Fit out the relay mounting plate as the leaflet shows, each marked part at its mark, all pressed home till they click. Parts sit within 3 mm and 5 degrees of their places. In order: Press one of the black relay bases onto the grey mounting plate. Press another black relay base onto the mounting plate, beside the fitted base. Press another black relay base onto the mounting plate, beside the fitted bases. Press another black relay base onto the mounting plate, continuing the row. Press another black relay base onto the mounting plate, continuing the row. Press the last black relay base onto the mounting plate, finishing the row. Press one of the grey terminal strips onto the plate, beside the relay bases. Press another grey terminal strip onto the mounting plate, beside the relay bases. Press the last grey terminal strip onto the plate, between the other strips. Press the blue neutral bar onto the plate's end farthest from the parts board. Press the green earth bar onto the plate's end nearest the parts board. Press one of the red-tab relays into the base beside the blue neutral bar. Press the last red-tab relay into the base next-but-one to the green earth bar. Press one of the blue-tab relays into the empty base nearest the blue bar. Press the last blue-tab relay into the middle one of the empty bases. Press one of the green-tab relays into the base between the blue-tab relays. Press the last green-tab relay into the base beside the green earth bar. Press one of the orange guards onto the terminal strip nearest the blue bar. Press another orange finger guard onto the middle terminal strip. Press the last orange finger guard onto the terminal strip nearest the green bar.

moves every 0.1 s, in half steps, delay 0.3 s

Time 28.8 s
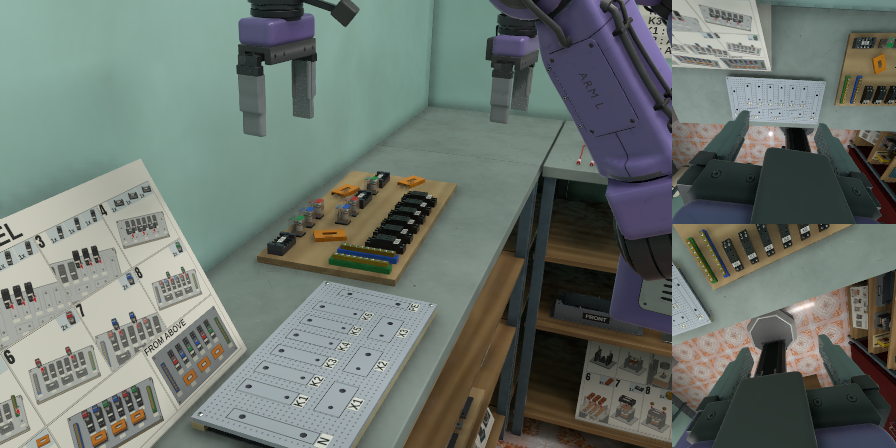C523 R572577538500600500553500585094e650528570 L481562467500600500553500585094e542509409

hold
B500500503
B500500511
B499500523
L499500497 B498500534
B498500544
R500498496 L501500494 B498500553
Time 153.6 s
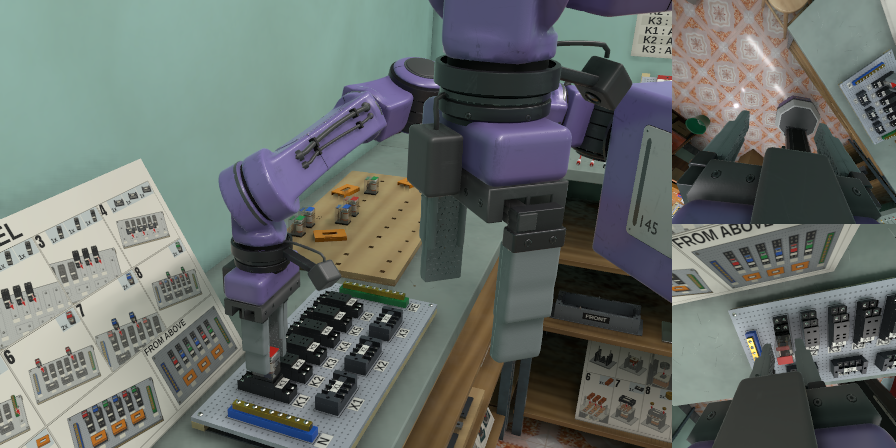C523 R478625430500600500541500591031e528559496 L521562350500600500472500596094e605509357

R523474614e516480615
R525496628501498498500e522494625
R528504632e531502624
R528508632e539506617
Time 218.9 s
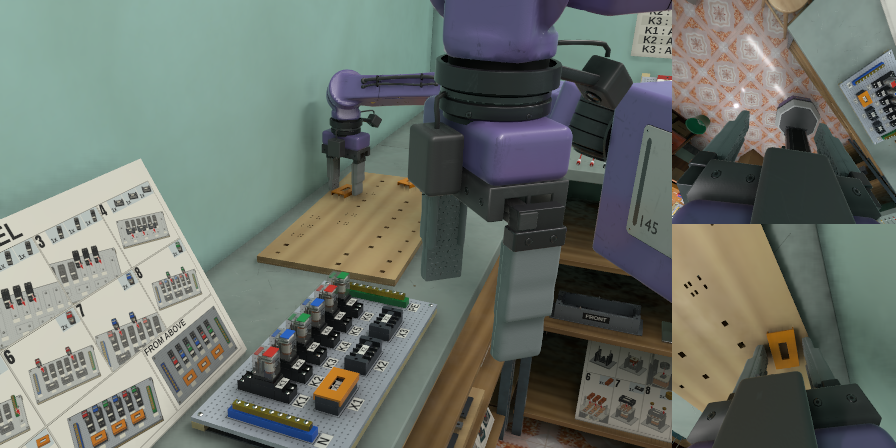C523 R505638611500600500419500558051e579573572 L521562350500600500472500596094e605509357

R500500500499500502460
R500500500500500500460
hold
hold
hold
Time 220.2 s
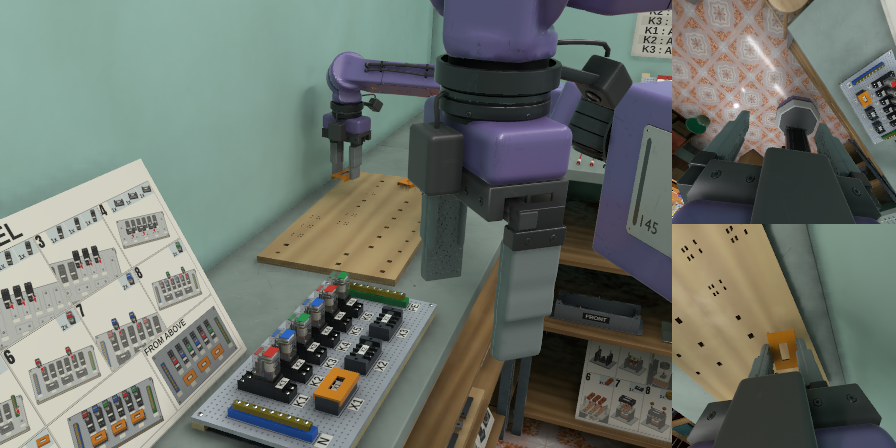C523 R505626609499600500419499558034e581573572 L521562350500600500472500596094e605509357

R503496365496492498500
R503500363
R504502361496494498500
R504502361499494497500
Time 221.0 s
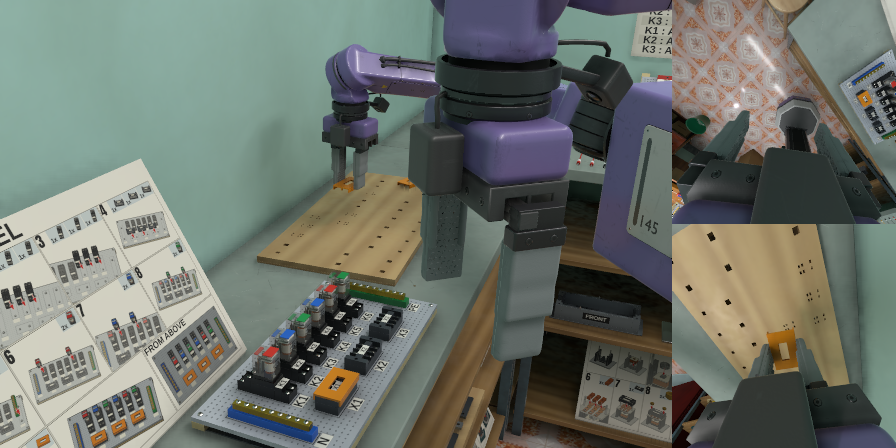C523 R506618564500600501416499554034e589575574 L521562350500600500472500596094e605509357

R504502361498494499500
R502502360
R502500360498496499500
R503500363498494499500
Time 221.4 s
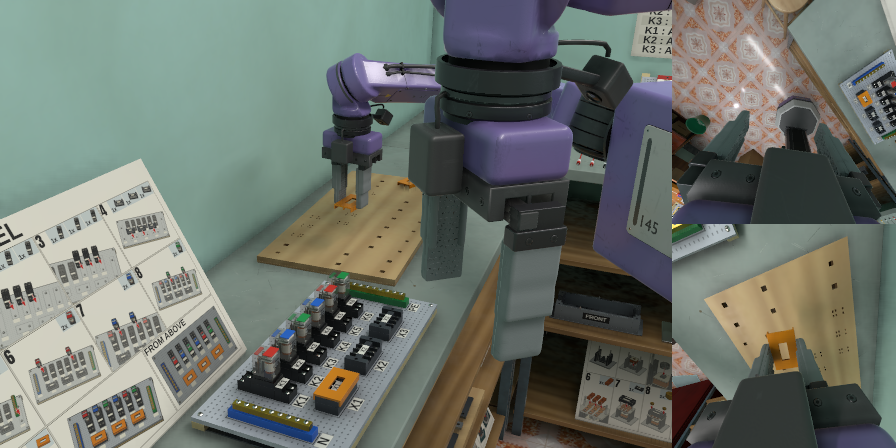C523 R506618539500600501414499551034e583573573 L521562350500600500472500596094e605509357

R503500363498494499500
R503500363498494499500
R503500363
R503500363497494501500e412482438
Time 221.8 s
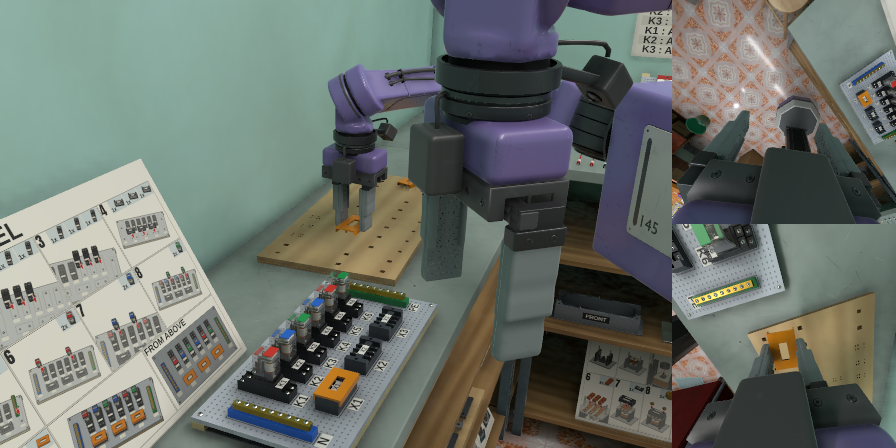C523 R507618514500600501412500548034e571569569 L521562350500600500472500596094e605509357

R502500362e413484430
R503502363497494501500
R502500362
R503500363498494499500
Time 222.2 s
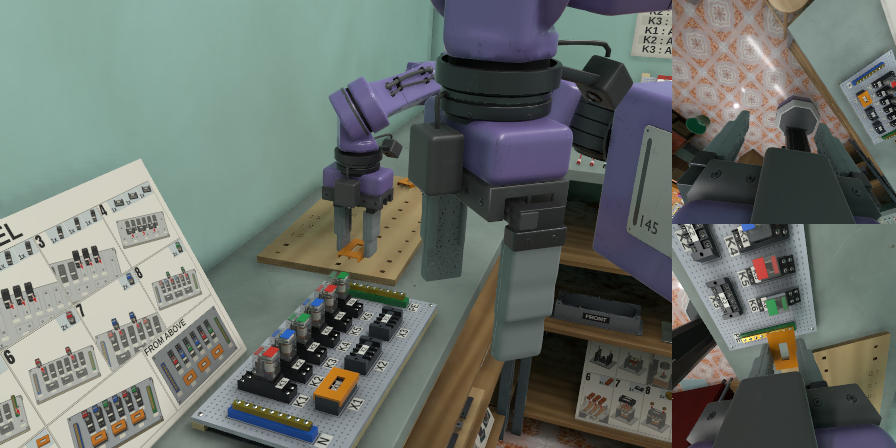C523 R507618489500600501411500545034e556564560 L521562350500600500472500596094e605509357

R503506363498494499500e431486396
R503516369497494501500e441494394
R503534398499496502500e456510414
R501550430
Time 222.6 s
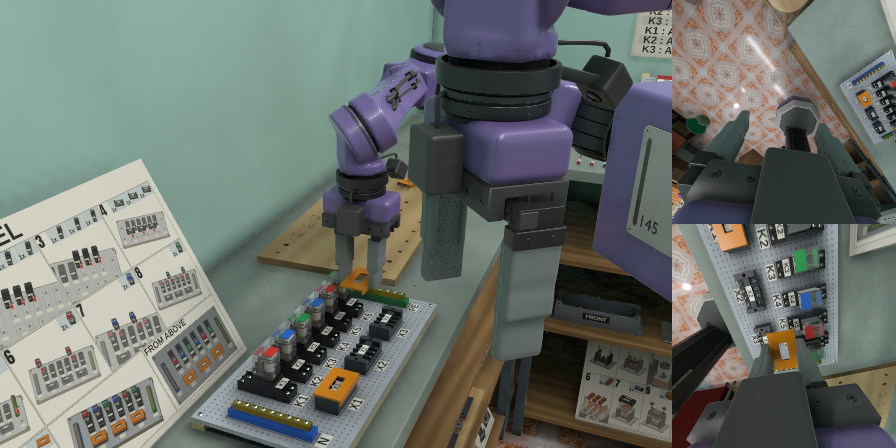C523 R508618464500600501410500543034e541560544 L521562350500600500472500596094e605509357

R501550465
R500542487
R501524498
hold
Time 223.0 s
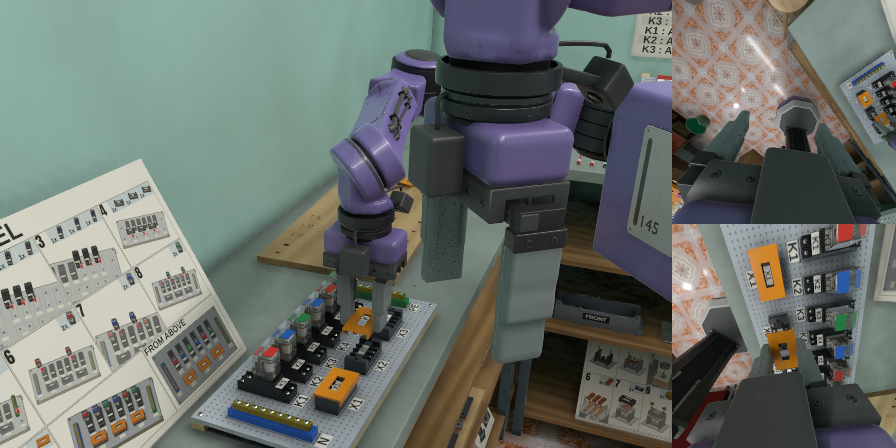C523 R508625447500600501409500540034e532561528 L521562350500600500472500596094e605509357

R500502500
hold
hold
R500504500
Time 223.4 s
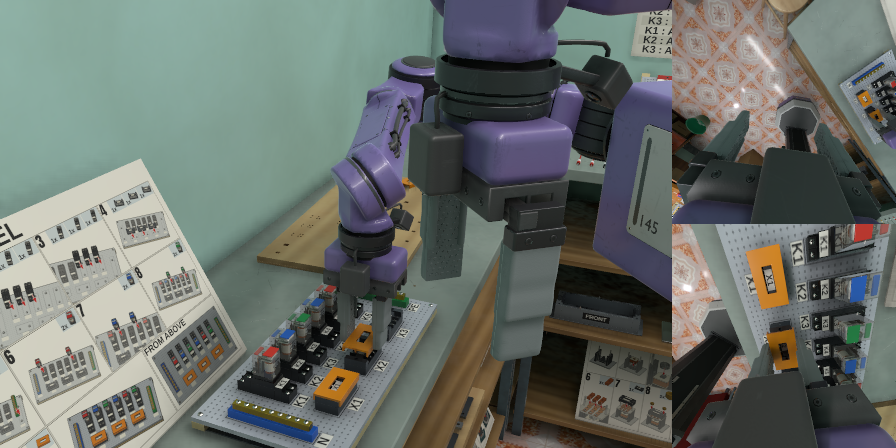C523 R508629446500600500409500541034e531563526 L521562350500600500472500596094e605509357

R500510500
R502514501
R502516501
R500518500
R500520500
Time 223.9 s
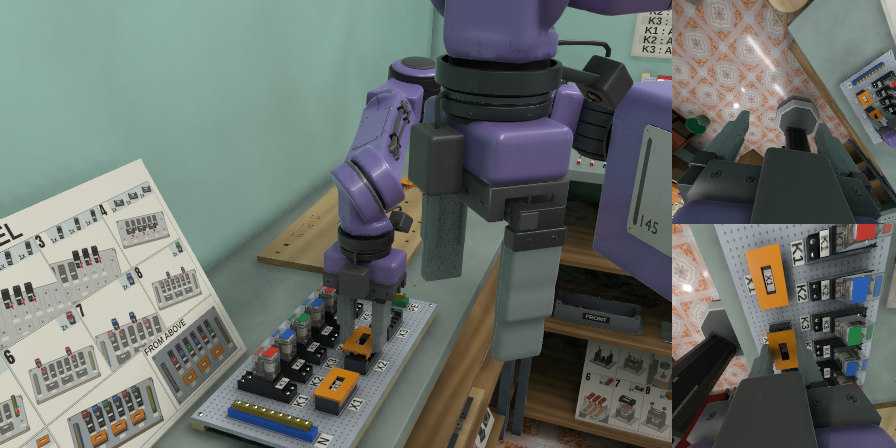C523 R508630446500600500409500541034e531563526 L521562350500600500472500596094e605509357

R500522500
R500526500e499522502
Re499522502
hold
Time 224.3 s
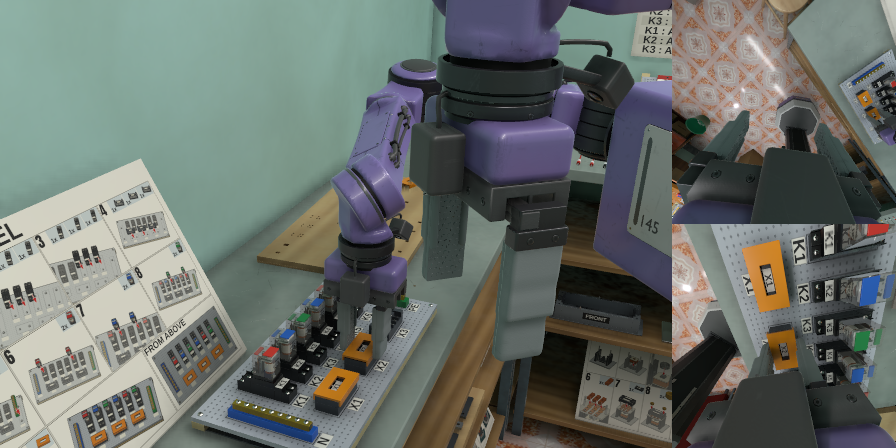C523 R508632446499600500409499540034e531564526 L521562350500600500472500596094e605509357

R499510502
R499498502
R500494500 L496502498
hold
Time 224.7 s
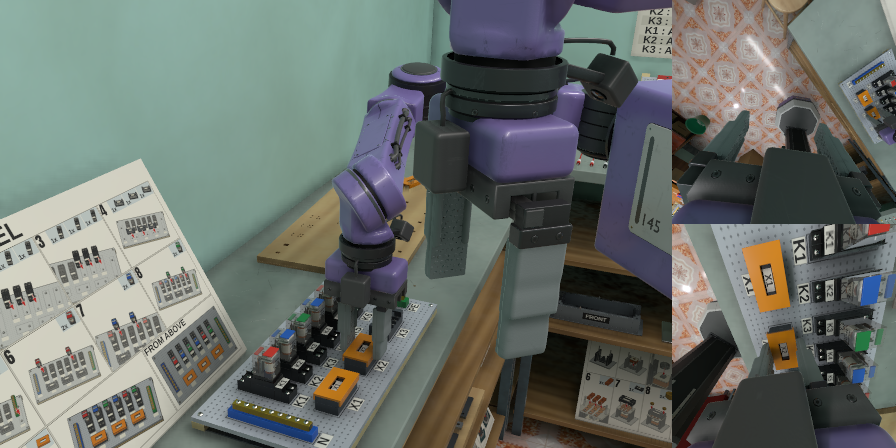C523 R508633446499600500409499541034e531566526 L522562351500600500472500596094e605509357

hold
L502498501
hold
R500494500500500500511
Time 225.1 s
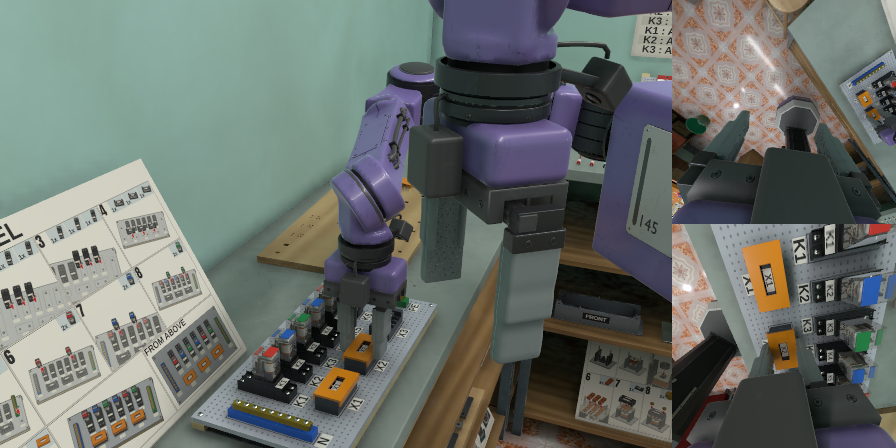C523 R508633446500600500409500541034e531565526 L521563350500600500472500596094e605509357

hold
hold
hold
R499498502
R499478502
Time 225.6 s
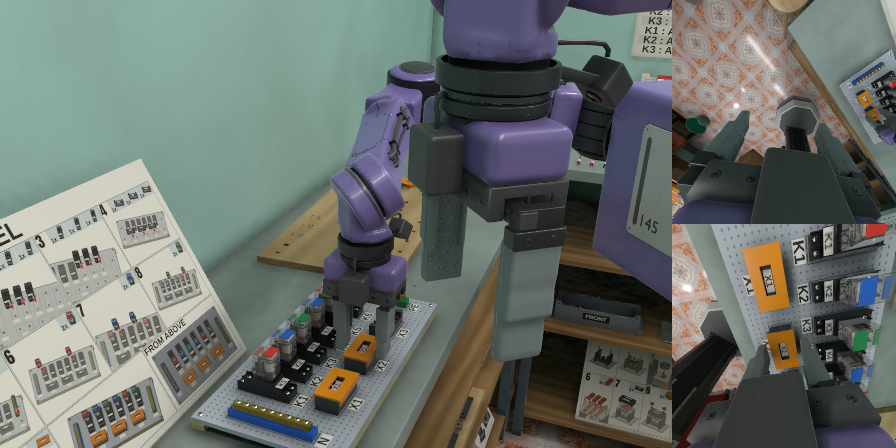C523 R508632446500600500409500541045e531565526 L521562350500600500472500596094e605509357

R501454507
R507436532
R514436566e532474565
R520454600500504500500e548490592
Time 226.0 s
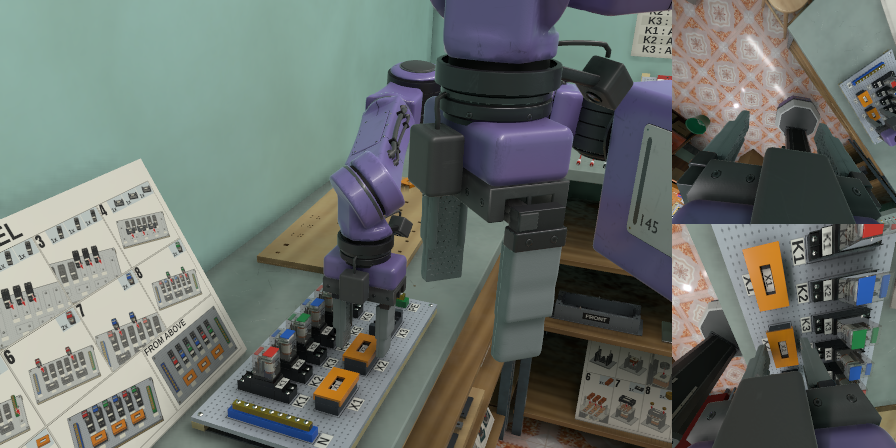C523 R508631446500600500409500541045e531564526 L521562350500600500472500596094e605509357

R523476618498508499506e562504605
R525494628501508498500e572516608
R524500630501508498500
R527502629501508498500
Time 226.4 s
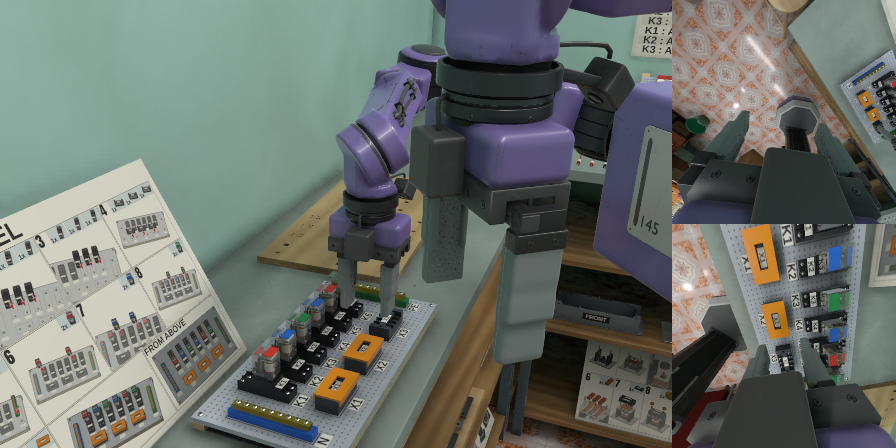C523 R510620456499600500409499541045e536560536 L521563350500600500472500596094e605509357

R527500629501508498500
R527500629503506499500
R527502629503506499500
R525502628503506499500
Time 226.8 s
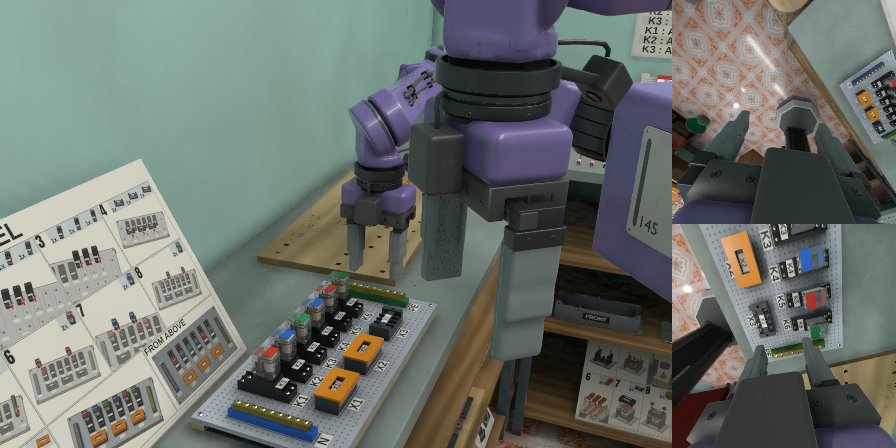C523 R514619479499600499411500546051e550563556 L521562350500600500472500596094e605509357

R525502628501508498500
R526502631501508498500
R526502631503508499500e612532525
R526500631503506499500
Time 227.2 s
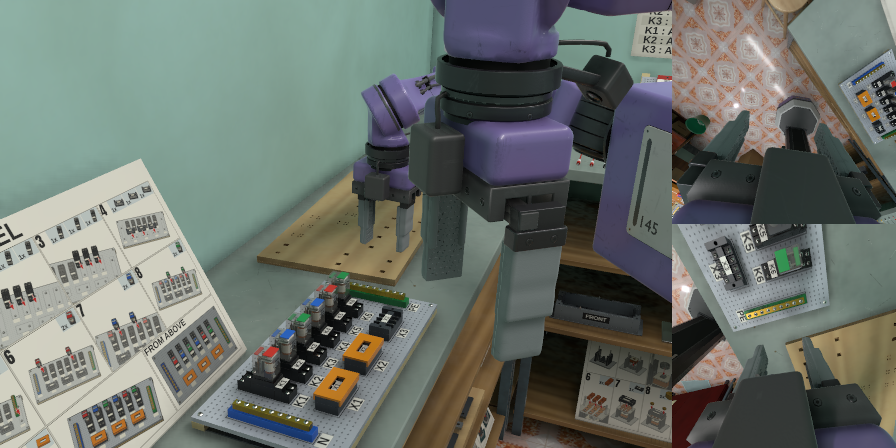C523 R519619503499600499413500549051e571569569 L521562350500600500472500596094e605509357

R527500629503506499500
R527500629503506499500
R526502631503508499500
R528502632503508499500
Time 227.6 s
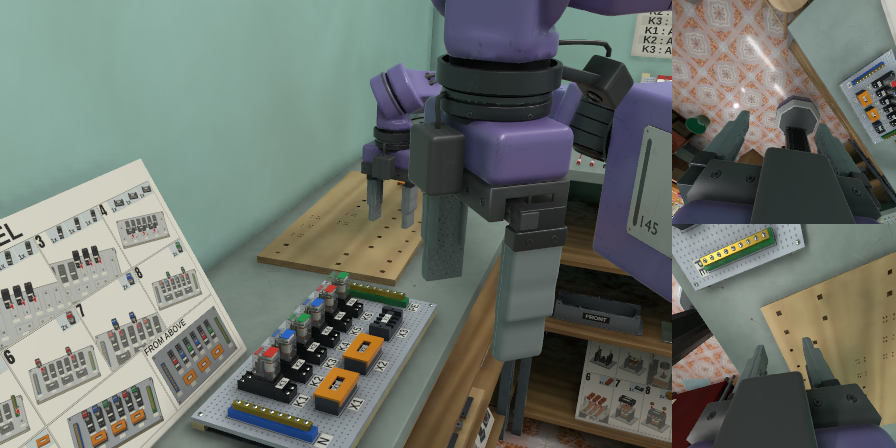C523 R523619526499600499415500553051e591576574 L521562350500600500472500596094e605509357

R528502632501508498500
R526500631501508498500
R526500631503508499500e535522490
R526500631503506499500
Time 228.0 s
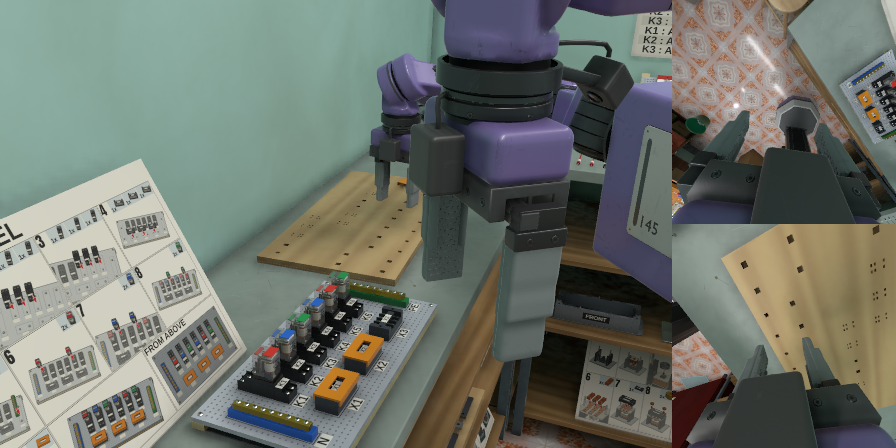C523 R528619549500600499418500557051e607580574 L521562350500600500472500596094e605509357

R526500631502506501500
R528500632502506501500
R528500632503508499500
R529500630503508499500e487512500
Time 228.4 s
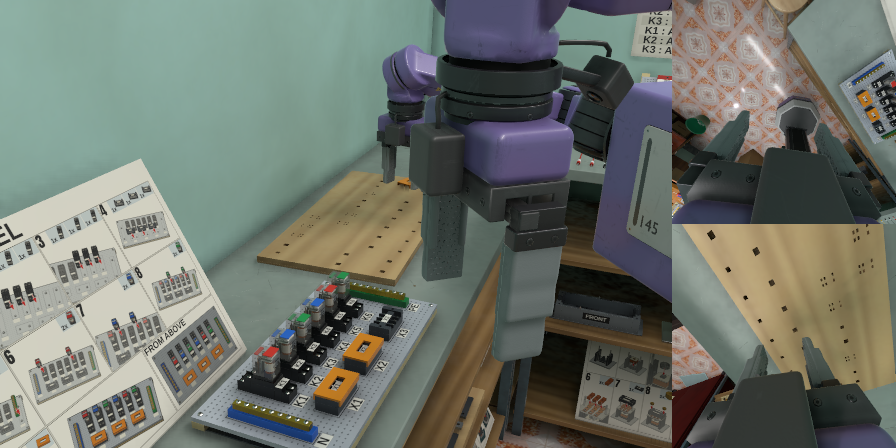C523 R532619573500600499420500560051e614584572 L521562350500600500472500596094e605509357

R527502629503508499500e478516501
R527504629502508501500
R526512626502510501500
R523534612
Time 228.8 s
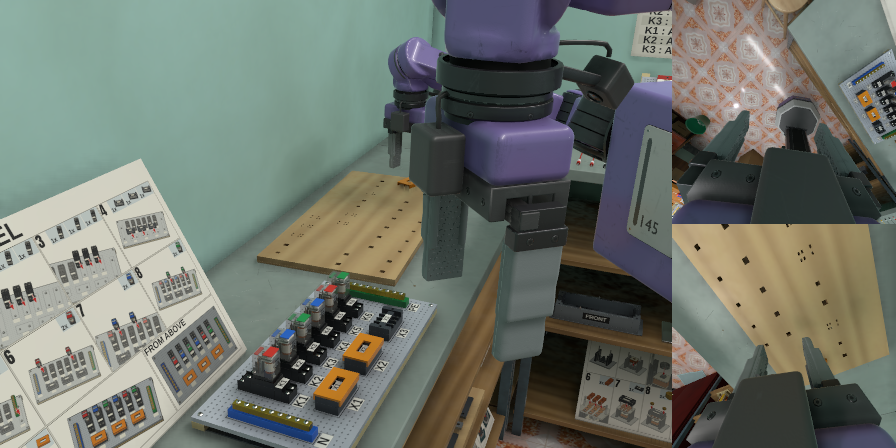C523 R537619596500600499423501563051e614586572 L521562350500600500472500596094e605509357

R520558591503504499500
R513566559
R507558532e490524493
R503536512
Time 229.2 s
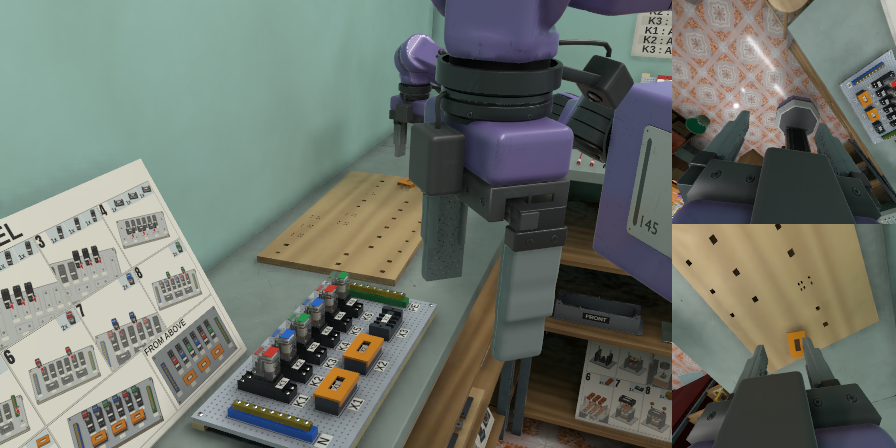C523 R541621619499600498426501567051e608588572 L521562350500600500472500596094e605509357

R503518503
hold
R500500500
hold
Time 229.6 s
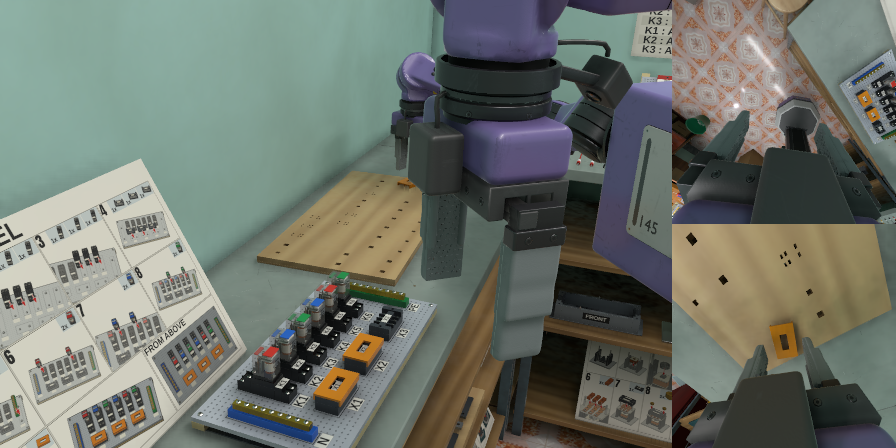C523 R543632626500600499426501568051e605591572 L521562350500600500472500596094e605509357

R500502500
R500512500
R500524500
R500528500
R500526500
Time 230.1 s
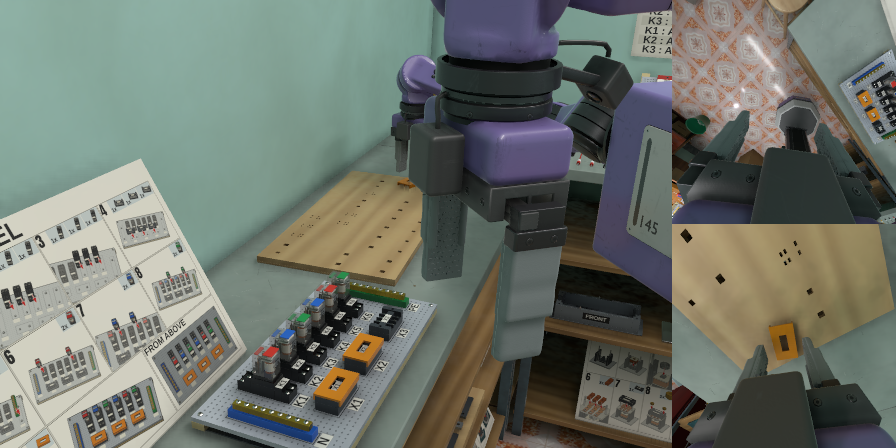C523 R543633626500600500426500568051e605592571 L521562350500600500472500596094e605509357

R500516500
hold
hold
hold
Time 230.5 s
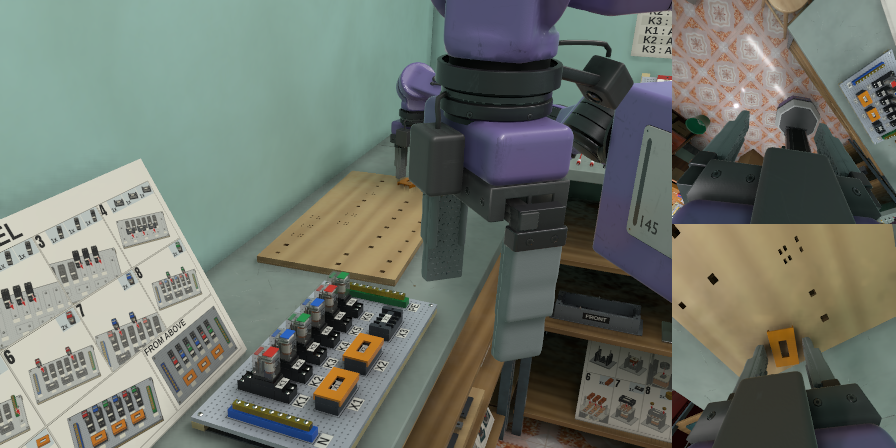C523 R543637626500600500426500568051e605593571 L521562350500600500472500596094e605509357

R500498500500500500460
R500500500500500500460
R500500500500500500460
hold
hold
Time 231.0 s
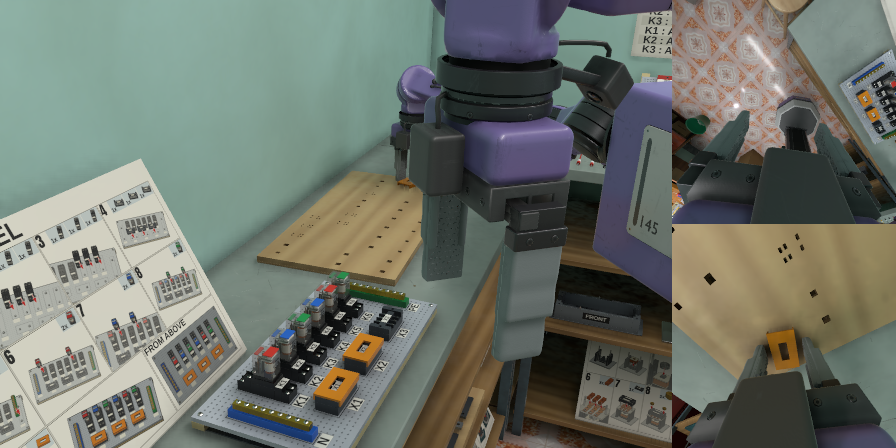C523 R543638626500600500426500568040e605593571 L521562350500600500472500596094e605509357

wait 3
R500484500
R500468496
R495450473
R490444445e522494499
R482456410500496500500e532498497
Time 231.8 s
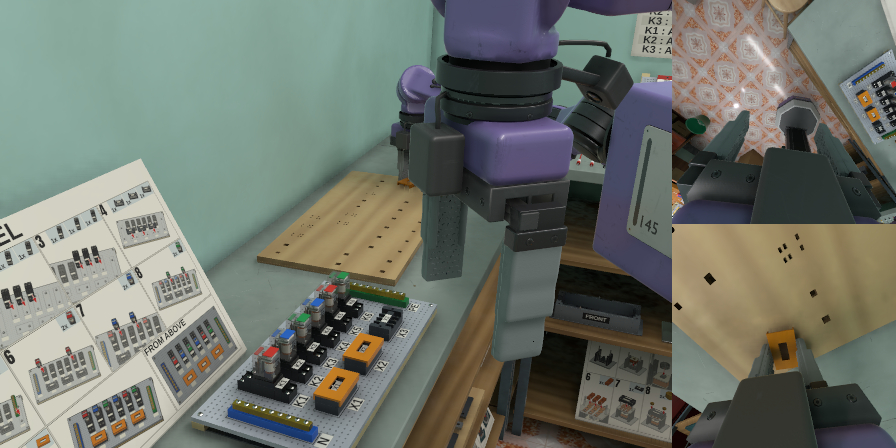C523 R543638626500600500426500568034e605593571 L521562350500600500472500596094e605509357

R478472384498492499500e537498495
R474488369498490499500e537496495
R474494365498490499500e530492496
R474498365498492499500e521490498
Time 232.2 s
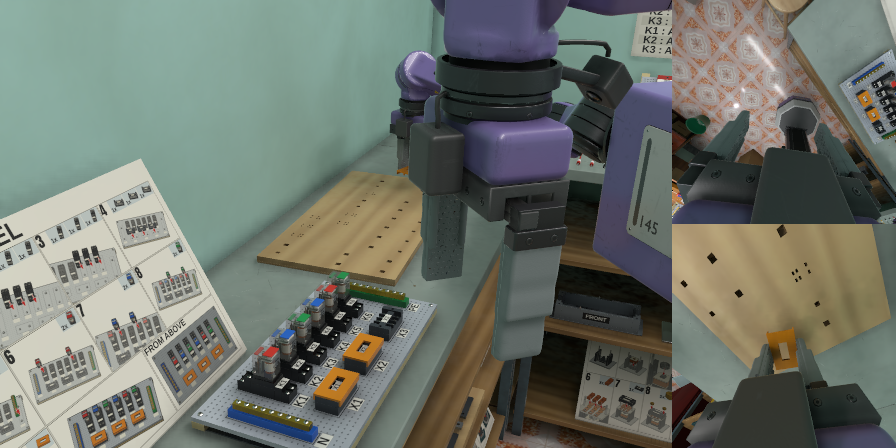C523 R541628618500600501426499567034e609592571 L521562350500600500472500596094e605509357

R474498365496492498500e511488501
R474498365496492500500e498486504
R472496364496492500500e490484507
R472496364498492499500e480480511
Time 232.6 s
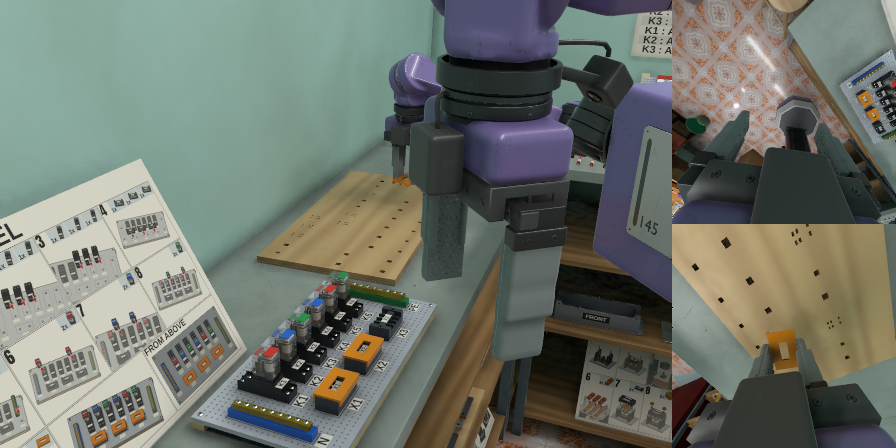C523 R537627594500600502422499563034e615591570 L521562350500600500472500596094e605509357

R473496362498492499500
R474496365498492499500
R474496365497492501500
R472496364497492501500
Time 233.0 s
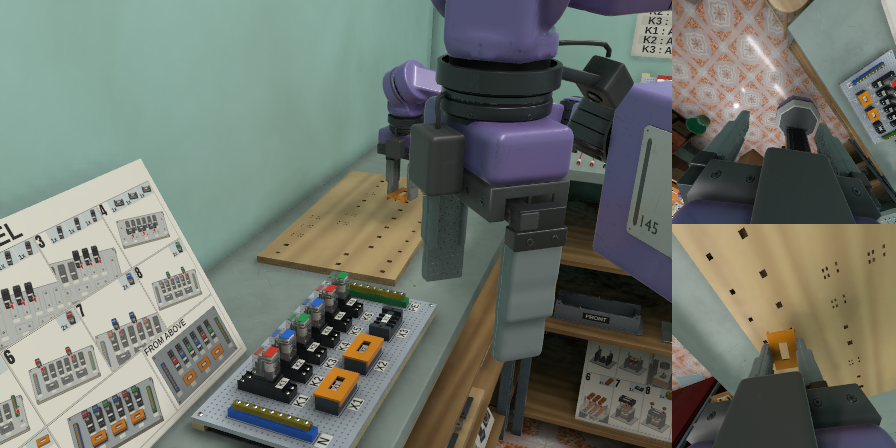C523 R532626570500600501419500559034e614588571 L521562350500600500472500596094e605509357

R472496364497492501500
R472496364498492499500
R474498365498492499500
R477498364500490500500
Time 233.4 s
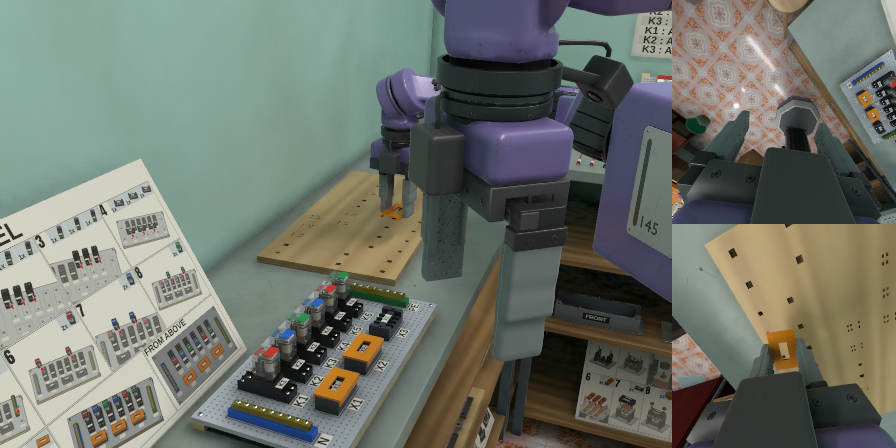C523 R527625546500600501416500555034e605583574 L521562350500600500472500596094e605509357

R477496362499490502500
R482494362497492501500
R486496364497492501500
R487496364497492501500
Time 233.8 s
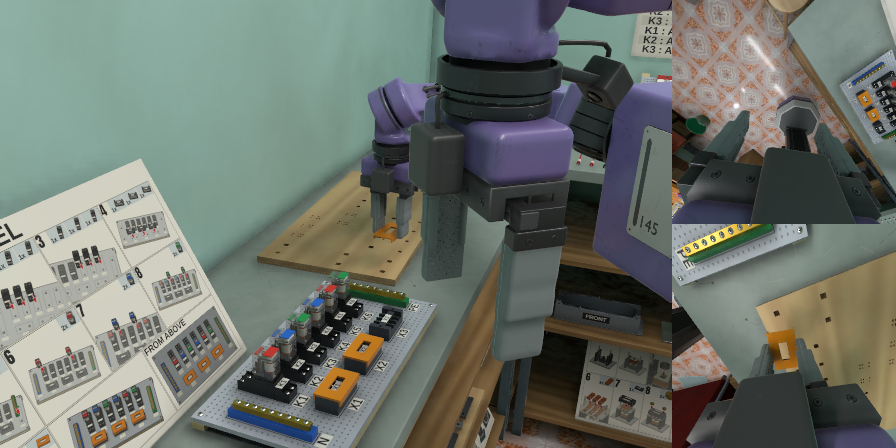C523 R522625521501600501414500550034e587576574 L521562350500600500472500596094e605509357

R488496363497492501500
R488496363497492501500
R490500368497490501500
R491508386
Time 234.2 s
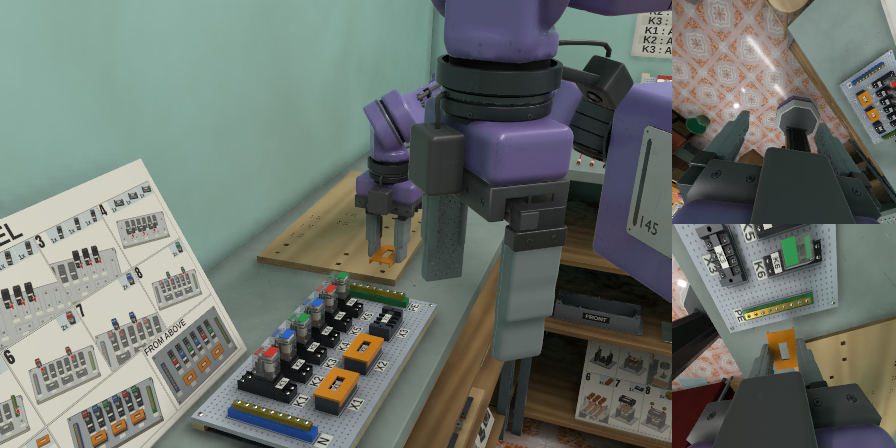C523 R519624497500600501411500546034e565567566 L521562350500600500472500596094e605509357

R493518411
R496526447
R499530478
R500520496
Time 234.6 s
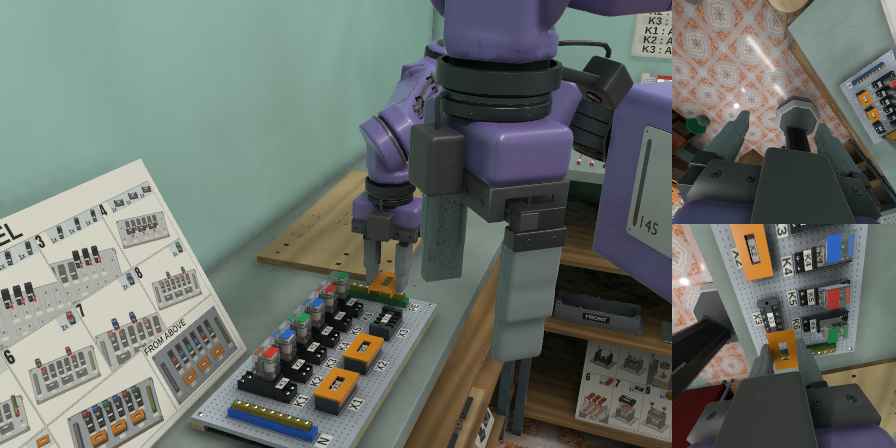C523 R517624473500600501409500541034e546560551 L521562350500600500472500596094e605509357

R500510500500500500500
hold
hold
hold
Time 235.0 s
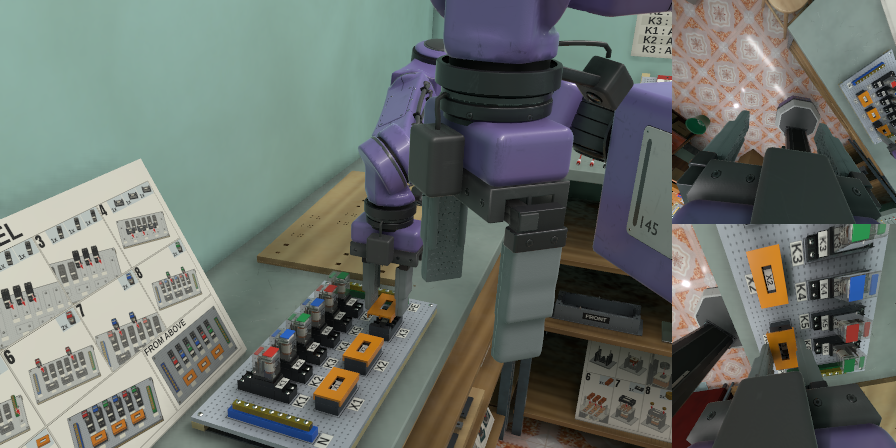C523 R517629466500600500409500541034e542559546 L521562350500600500472500596094e605509357

R500504500
R500510500
R502514501
R503516499
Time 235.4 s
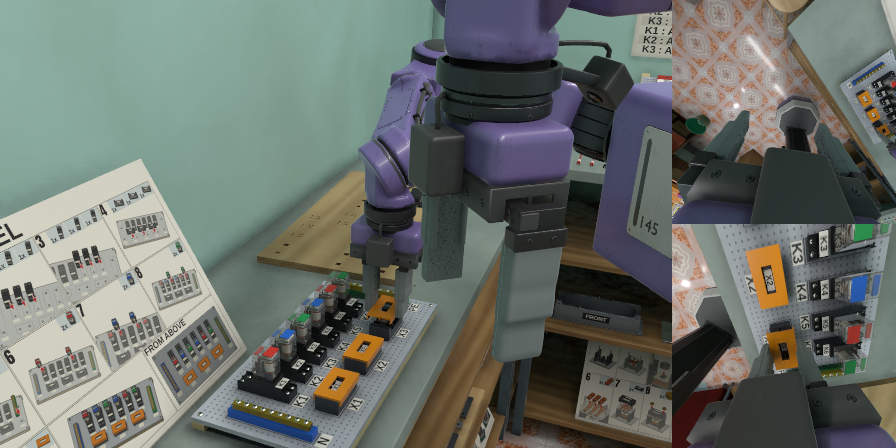C523 R517629466500600500409500541034e542559545 L521562350500600500472500596094e605509357

R501518498
R500520500
R500522500
R500526500
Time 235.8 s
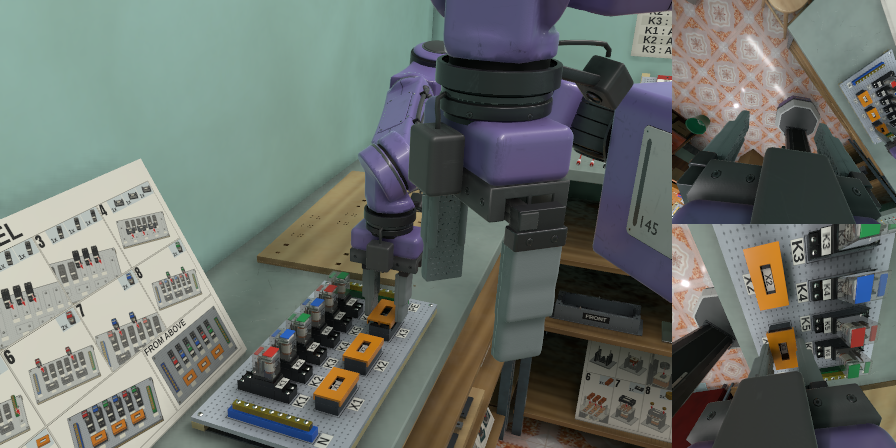C523 R517631466500600500409500541034e541560545 L521562350500600500472500596094e605509357

hold
hold
R500510500e499510502 L495502497
R500496500e501506503
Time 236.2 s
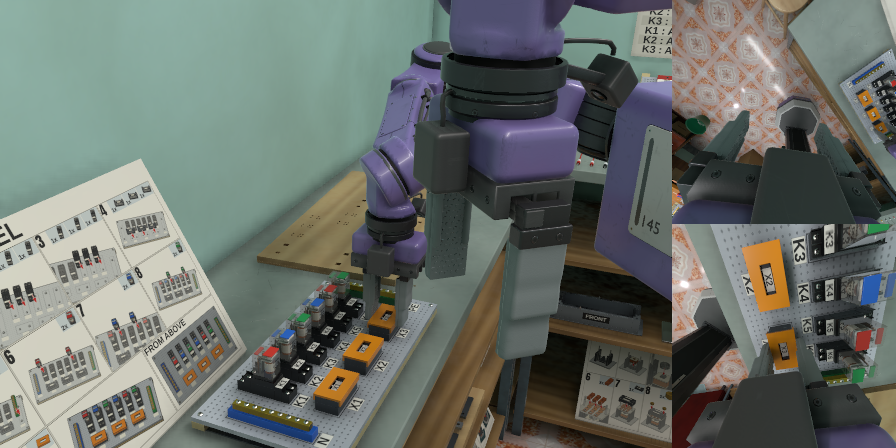C523 R517633466499600500409499541034e541561545 L522562350500600500472500596094e605509357

R500494500
hold
L501498503
hold
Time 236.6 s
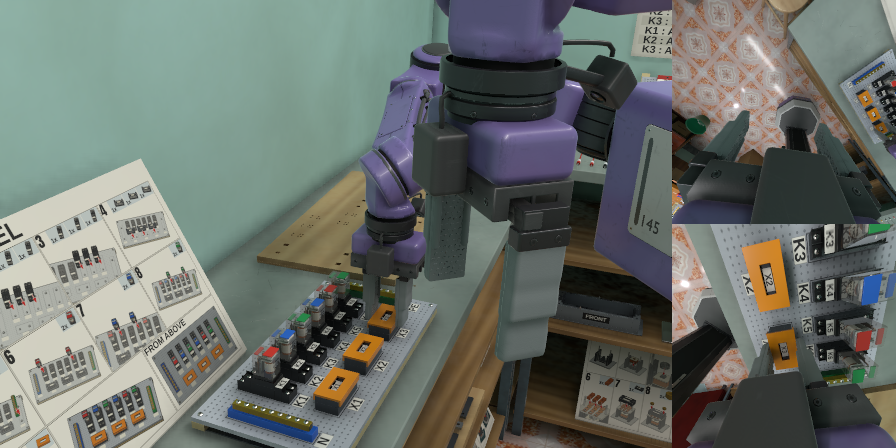C523 R517633466500600500409500541034e541561545 L521562350500600500472500596094e605509357

hold
R500494500500500500511
hold
hold
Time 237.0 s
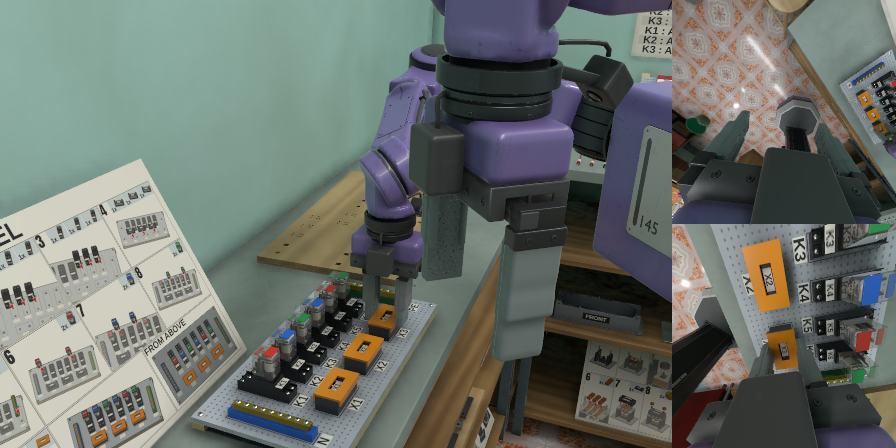C523 R517633466500600500409500541034e541561545 L521562350500600500472500596094e605509357

hold
R500496500
R500476500
R500450500
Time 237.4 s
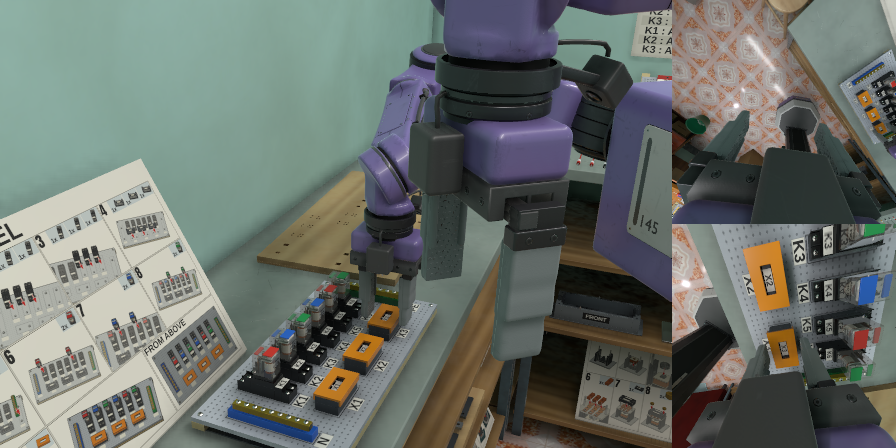C523 R517632466500600500409500541045e541561545 L521562350500600500472500596094e605509357

R502422501
R504406502
R509398504e515466507
R513400506
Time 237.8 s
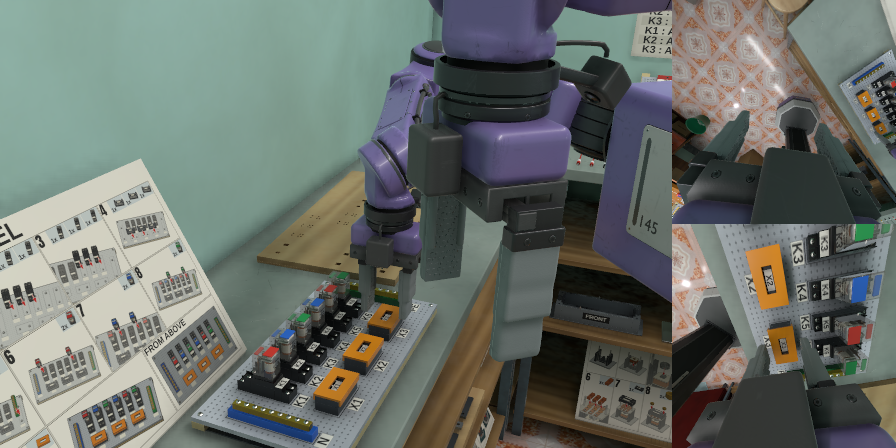C523 R517628466500600500409500541045e542559545 L521562350500600500472500596094e605509357

R518416508
R518436508
R513464506
hold
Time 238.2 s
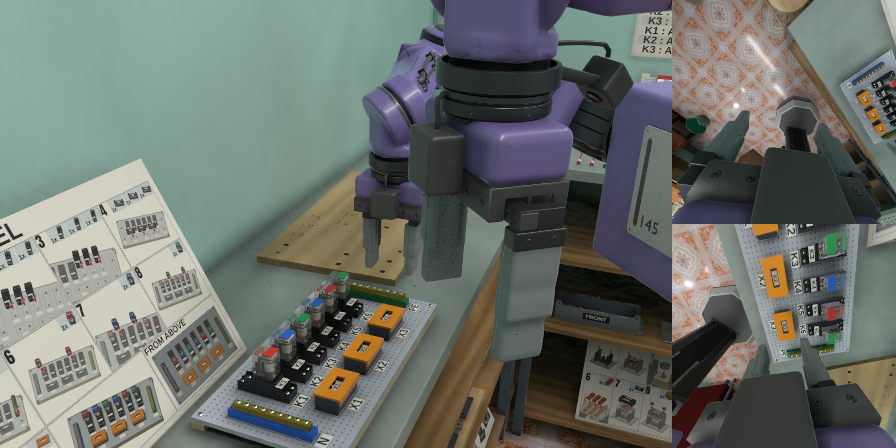C523 R518610467500600500409500541045e545553547 L521562350500600500472500596094e605509357

hold
R500500500
hold
hold
